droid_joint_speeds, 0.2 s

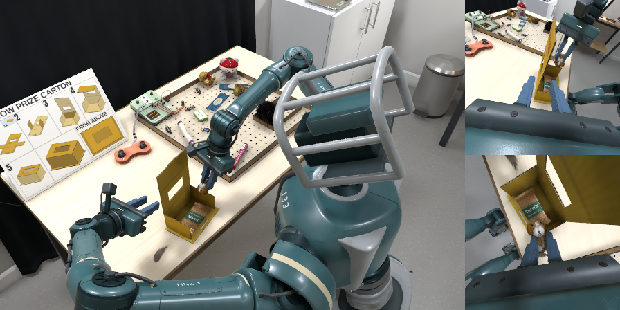R joints 109 37 -106 119 -86 64 8, 406 -60 856, 16 25 -96, 95 -29 8, 15. L joints 125 44 -147 97 -164 -50 71, 472 115 909, -2 -91 -43, -100 1 2, 30. Torso joints 254. Base. Camera -49 569 1712, 36 -62 -69, -87 -50 -1

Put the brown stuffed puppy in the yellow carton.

[-0.19, -0.57, 0.12, -0.37, 0.11, -0.06, -0.69, 0.87, -0.01, 0.00, 0.00, 0.00, 0.00, 0.00, -0.01, 0.73, 0.005, 0.000, 0.000, 0.00]
